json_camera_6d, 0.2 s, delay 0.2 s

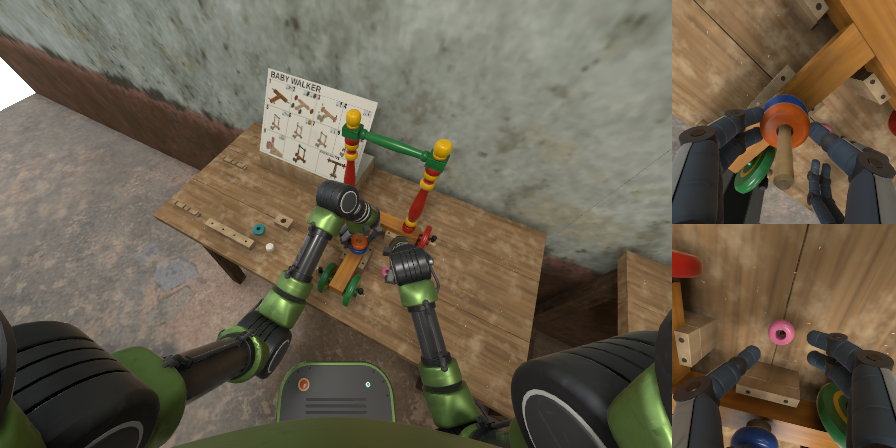R 169 132 826, -1 45 89, -16 88 -45, 47, tips 0 -33 145, 12 31 147, -12 31 146. L 67 49 809, -2 52 85, 98 -15 12, 43, tips 0 32 145, 12 -27 147, -12 -28 146. Base. Head 0 57. Camera 841, 0 -54 -84
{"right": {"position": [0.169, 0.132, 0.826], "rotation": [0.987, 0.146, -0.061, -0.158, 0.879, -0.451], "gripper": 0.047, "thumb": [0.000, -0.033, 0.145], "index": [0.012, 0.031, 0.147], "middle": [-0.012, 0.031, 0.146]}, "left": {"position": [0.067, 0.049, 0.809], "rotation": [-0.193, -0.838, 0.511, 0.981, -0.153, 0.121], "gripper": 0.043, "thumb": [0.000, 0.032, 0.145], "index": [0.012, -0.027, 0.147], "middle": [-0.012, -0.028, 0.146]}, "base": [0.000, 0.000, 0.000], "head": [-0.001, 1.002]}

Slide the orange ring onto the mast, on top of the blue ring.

{"right": {"position": [0.170, 0.132, 0.826], "rotation": [0.987, 0.146, -0.061, -0.157, 0.879, -0.450], "gripper": 0.047, "thumb": [0.000, -0.033, 0.146], "index": [0.012, 0.031, 0.147], "middle": [-0.012, 0.031, 0.146]}, "left": {"position": [0.068, 0.053, 0.815], "rotation": [-0.194, -0.838, 0.509, 0.981, -0.154, 0.120], "gripper": 0.028, "thumb": [0.000, 0.019, 0.142], "index": [0.012, -0.017, 0.144], "middle": [-0.012, -0.017, 0.144]}, "base": [0.000, 0.000, 0.000], "head": [-0.001, 1.002]}
